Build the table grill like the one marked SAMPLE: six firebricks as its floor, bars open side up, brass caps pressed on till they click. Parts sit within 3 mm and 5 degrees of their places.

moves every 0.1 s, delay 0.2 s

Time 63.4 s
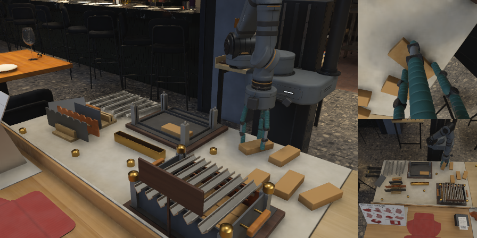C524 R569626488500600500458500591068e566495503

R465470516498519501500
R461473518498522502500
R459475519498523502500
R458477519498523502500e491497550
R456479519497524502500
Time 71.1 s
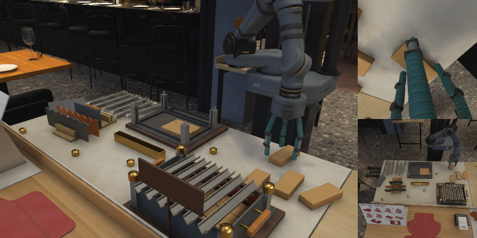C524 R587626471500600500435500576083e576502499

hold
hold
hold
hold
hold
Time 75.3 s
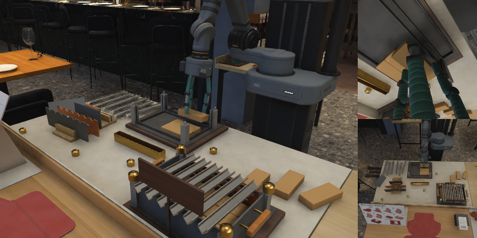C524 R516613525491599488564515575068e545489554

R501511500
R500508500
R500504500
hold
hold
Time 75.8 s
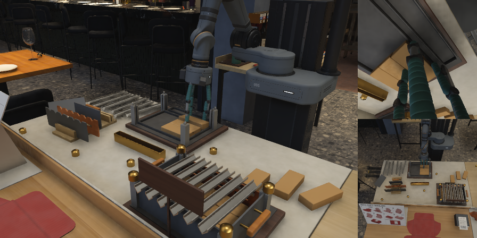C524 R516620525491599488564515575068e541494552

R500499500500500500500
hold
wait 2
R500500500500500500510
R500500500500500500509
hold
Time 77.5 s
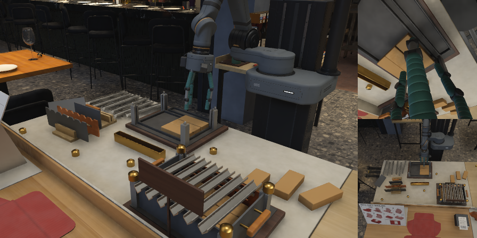C524 R517605524491599488563515576083e549487558

R516479459504481501500
R518488453504479501500
R519495451504477500500
R519501452503477500500
R519505452503477500500
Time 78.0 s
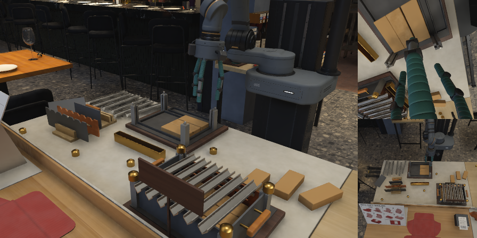C524 R525591504493599491535511593083e555483555

R519507453502477500500
R519509453502478500500
R518512454502478500500
R518514454502478500500e500516458
R518515454501478500500
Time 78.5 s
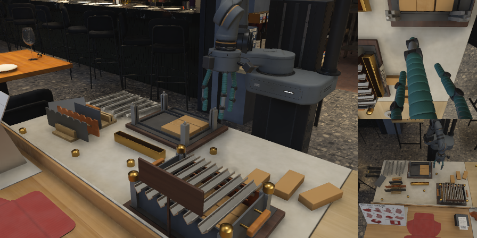C524 R535595478496600495492505600083e552487532

R518516456501478499500
R518517455501479499500
R518519456501479500500
R517521457501480500500
R516522459500481499500
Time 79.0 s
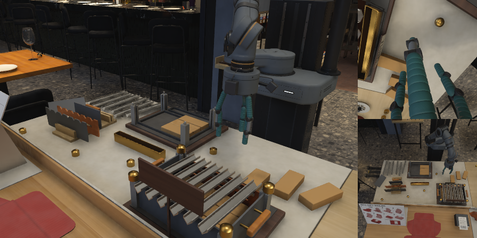C524 R546604453498600499452500588083e553497506

R513522465500483499500
R510521472500487499500
R506516482499492500500
R502511492499496500500
R500505498
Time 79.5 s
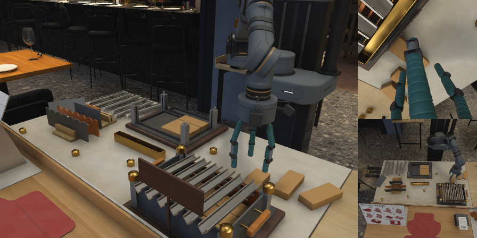C524 R554616435500600501427499568083e556509485

hold
R500500500
hold
R500501500
R500506500500499500500
R501512500
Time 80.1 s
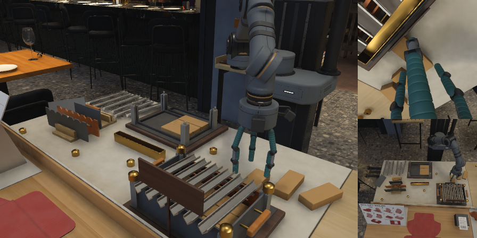C524 R554618433500600500426500567083e557511482

R501516500
R501517500499499500500
R501514500
R500510500
hold
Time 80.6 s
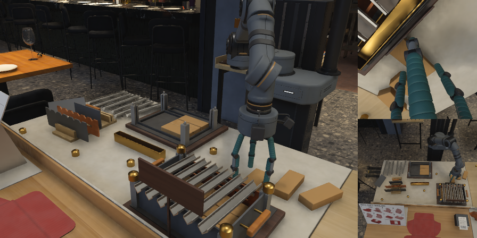C524 R554625433500600500425500566083e556515480

R500502500
R500500500
R500500500500500500477
hold
hold
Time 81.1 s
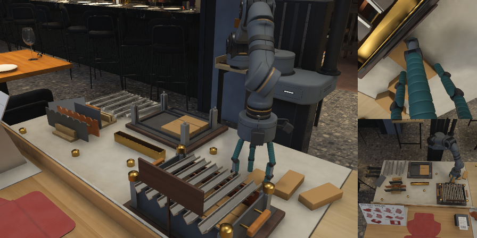C524 R554627434500600500424500565083e557516480

hold
hold
hold
hold
hold
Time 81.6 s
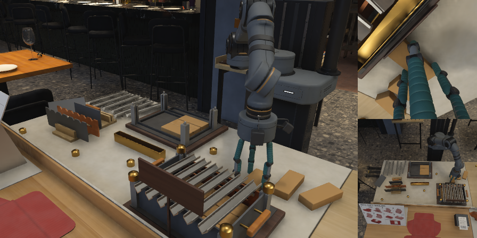C524 R554627433500600500424500566068e556516480

hold
hold
R500492500
R500481500
R499466501500501500500
R497455504500502500500
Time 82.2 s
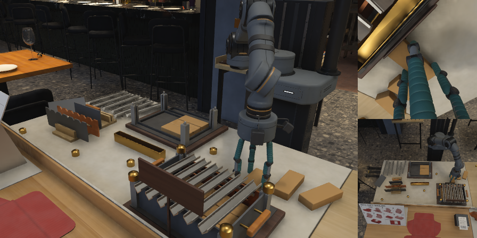C524 R554626434500600500424500565068e557515480

R491453512500506500500
R483457521501510500500
R476465529501514500500
R472473535500517500500e487484536
R470479539500519500500
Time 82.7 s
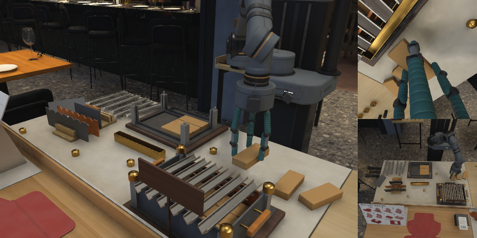C524 R550604438500600499430500572068e555502491

R469484540501520500500
R468489540501520499500
R467493540501520499500
R467495541500520500500
R467496542500520500500
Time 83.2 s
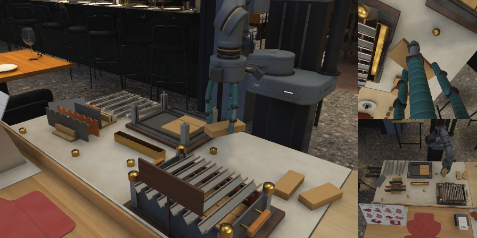C524 R534594459500600499460501592068e548494511

R467498542501520500500
R467501541501520500500
R467503540501520500500
R467504541500520500500
R468506541500520501500
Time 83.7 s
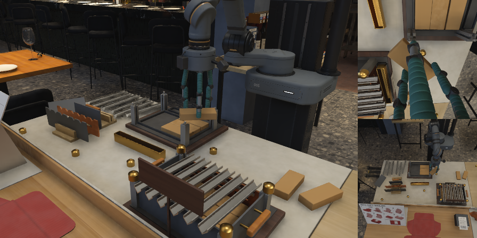C524 R515593482500600500498500600068e541491527

R468508541500520501500
R468510540501519500500e484507520
R468511540501519500500
R469514539500519501500
R470517537500518501500
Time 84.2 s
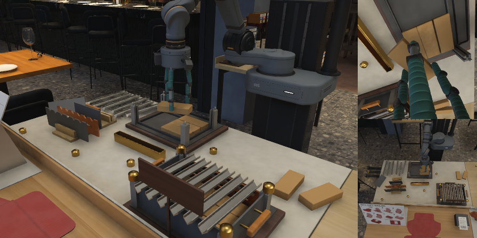C524 R497597504501600500536500593068e533492538

R475519531500515501500
R480520524500512501500
R488517515500507501500
R495512506500503501500
R499505501
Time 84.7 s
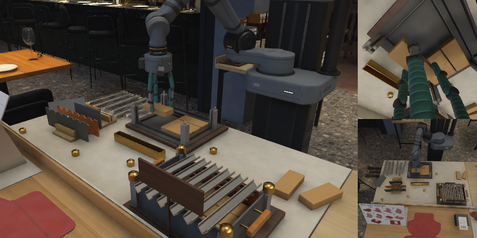C524 R482607522501600500563500578068e523498546

hold
hold
hold
R497503499
R494508499500500499500
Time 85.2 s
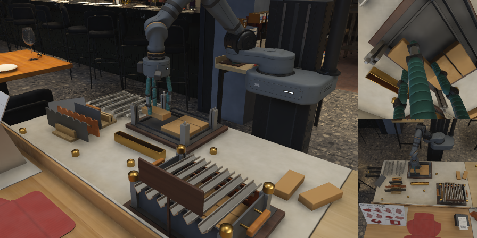C524 R480611524500600500565500576068e521500546

R494512499
R496514499
R499515500
R501514500
R501511500
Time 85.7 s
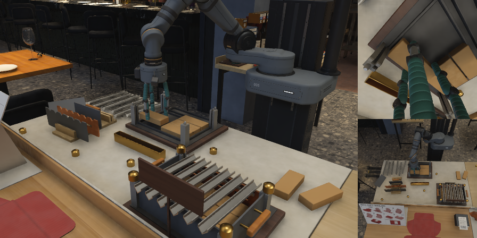C524 R478617523501600500565499576068e517503544

R500508500
hold
R500500500
hold
hold
R501500500500500500510
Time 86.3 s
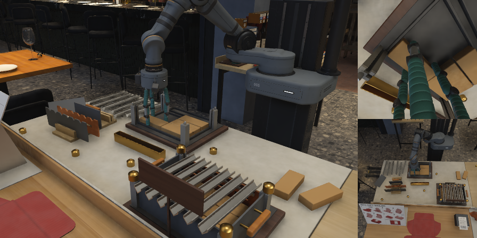C524 R478622523501600500565500576068e515506543

R501500500500500500509
hold
hold
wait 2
R500492500
R501483499500499500506
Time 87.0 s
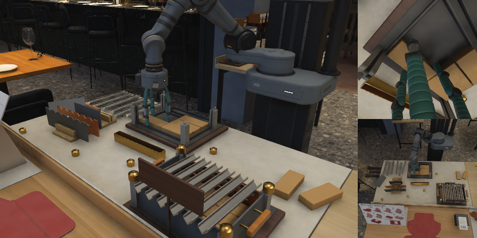C524 R478622523501600500565500576077e515506543

R506471495500497500500
R512463489500495500500
R521464480501491500500
R530471472501487499500
R535479467500484499500e525488491
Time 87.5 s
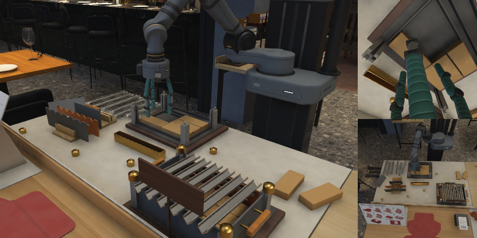C524 R481610521500600500562500579083e521499544

R537486466500483499500
R538491466500483499500
R538494464500483499500
R538497463500483499500
R539499464500483499500
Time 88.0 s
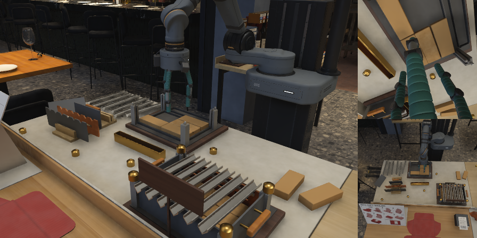C524 R500599504500600500537500593083e535492538

R539501465500483500500
R538503464500483500500
R538504464499483499500
R538505465499483499500
R538505465500483499500
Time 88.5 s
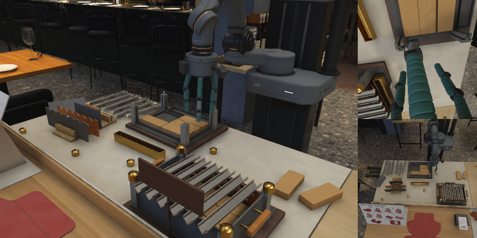C524 R521599484499600501505499600083e543491527

R538506464500483499500e513508473
R538508464499483500500e515509474
R538509466499483500500e516509473
R537509465499484499500
R537511465499484499500
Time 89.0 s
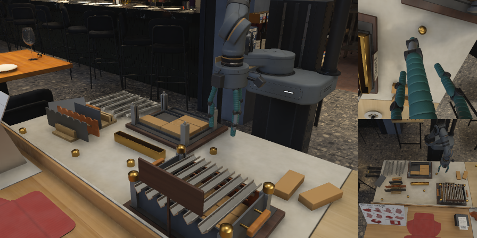C524 R542602465500600501472499596083e551494512

R537512466499484500500
R537513466500483500500
R537514466500483500500
R535515467499484500500
R530516472499487500500
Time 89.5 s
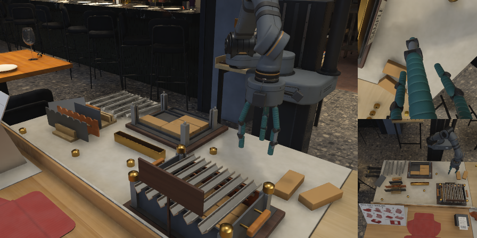C524 R563608446500600501443499582083e561500494

R524515477499489499500
R515513484499493499500
R508510492499497500500
R503505497498499500500
hold
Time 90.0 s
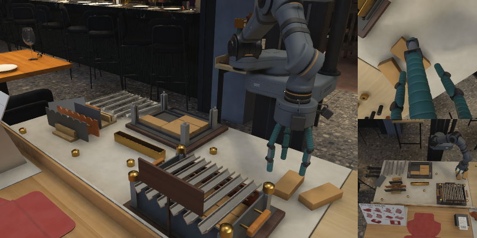C524 R578617432500600501426499567083e570509480

hold
R500500500500500500500
R500500500
R500501500
R500506501
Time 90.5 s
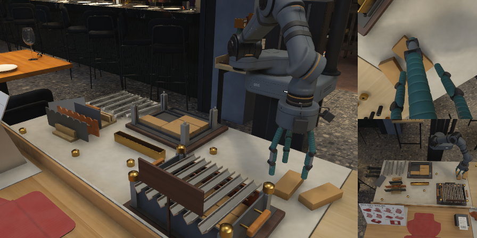C524 R579618432500600500425500566083e571509479

R500511501500499500500
R501515500
R501516500
R501513501
R500509500
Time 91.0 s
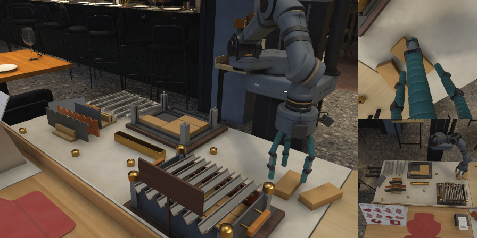C524 R579622432500600500424500565083e571512478

R500505500
hold
hold
R500499500500499500477
hold
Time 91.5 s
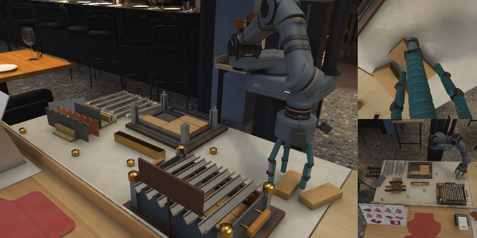C524 R579627432500600500424500565083e572514476

R500500500
hold
hold
hold
hold
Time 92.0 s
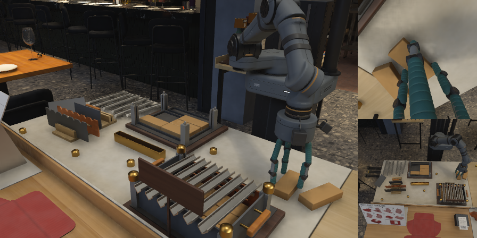C524 R579627432500600500424500565069e572514476

hold
hold
hold
R498493502500501500500
R495484505500503500500
R487475514500506500500e490485520
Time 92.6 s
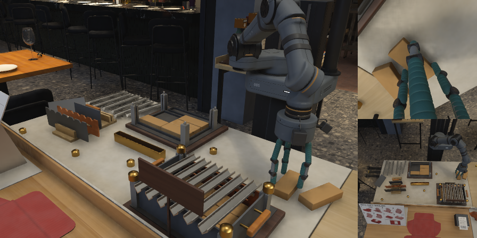C524 R579626432500600500424500565068e572514476

R478470525500511500500
R472471532499514500500
R470474535499515501500
R469478536499516501500
R467480537499516501500
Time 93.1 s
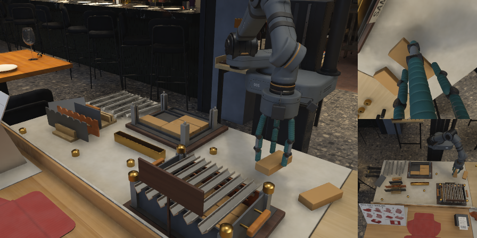C524 R568613444499600498437501578068e565504490

R466481538500516500500
R467482538500516500500
R466484537499517500500
R466485538499517501500
R466486539499517501500
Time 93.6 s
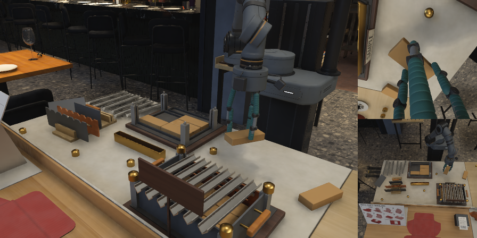C524 R550602464497600496463503593068e557493512

R466487539499517500500
R465488538499517500500
R465489538499517500500
R465491539498517500500
R465492540498517501500
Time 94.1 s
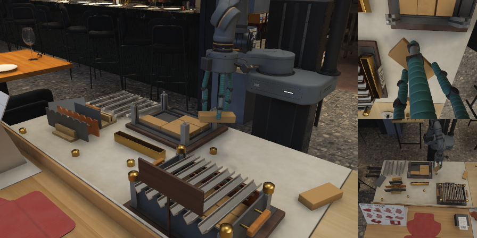C524 R531595485496600494496506600068e551487533

R465493540498517501500
R465495539498517500500
R465498539498517500500
R465500539498517500500
R465503539498517500500e489505519
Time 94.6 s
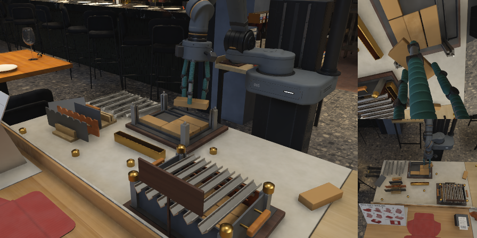C524 R512592507494599491528510595068e548485549

R466507539498517500500e486507517
R468514537498516500500e483508514
R470520533498515501500
R477526525499511501500
R486528516499507501500
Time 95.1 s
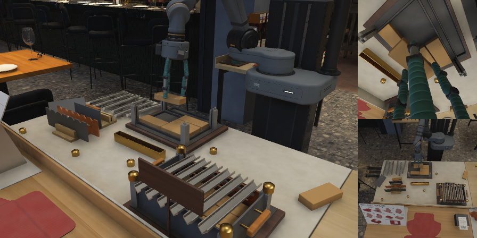C524 R493597527492599489557513581068e541488559

R493523508
R498515503500501500500
R500506500
hold
R501499499
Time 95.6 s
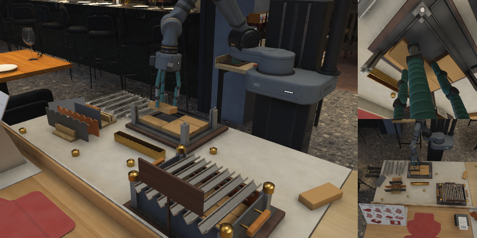C524 R487609534491599489565514575068e531494560

hold
hold
hold
R500504499
R500509499
R500514499
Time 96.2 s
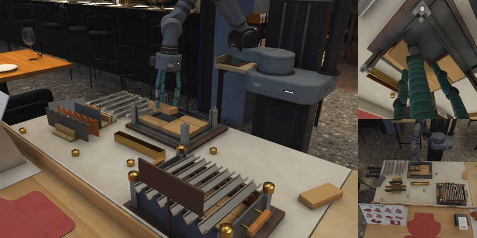C524 R487609534491599489564514575068e531494559

R500516500
R500515500
R501513500
R501510500
R500507500
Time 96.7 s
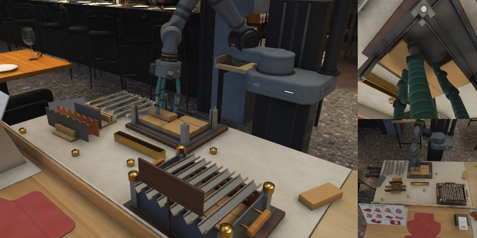C524 R487617533491599489564514575068e527498557

R500503500
hold
hold
R500500500499500500500
R500501500499500500510
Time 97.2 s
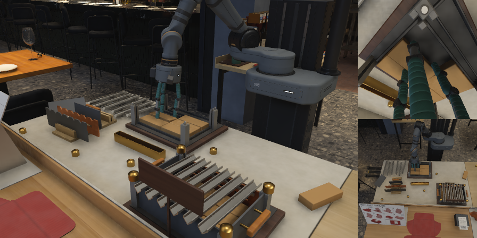C524 R487621533491599489564514575068e525500556

R500502500500500500509
hold
hold
hold
R499500498
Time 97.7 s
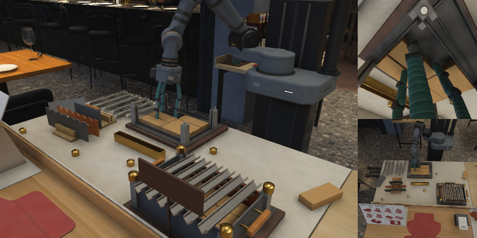C524 R487621533490599489564515575077e525500557

R497500496
hold
hold
hold
R501493500
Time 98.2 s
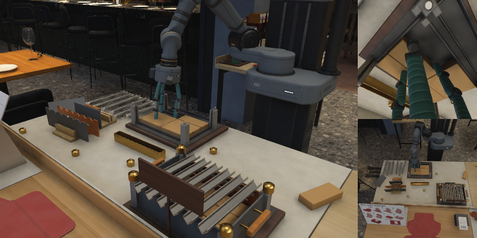C524 R486621532491599489564514575077e524500556

R503485498500499500506
R512479489501496500500
R523479478501493500500
R531482468502491500500
R535486464502490500500
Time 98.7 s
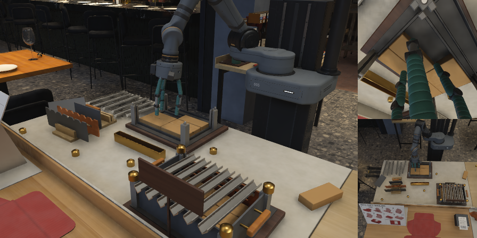C524 R488615531491599489562514577082e529496556

R537490462502489500500e522493483
R538492462502489499500
R538493462502489499500
R538495461502489499500
R538497461502488499500
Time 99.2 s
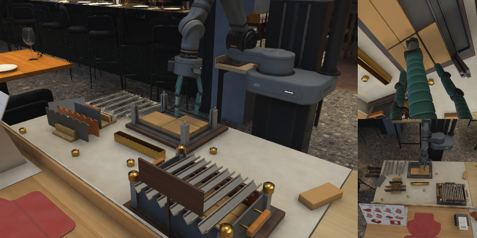C524 R507608512492599491546512588083e541490547

R538497462501488499500
R538497462501489499500
R537498462501489499500
R538499461501489499500
R538500462502488499500
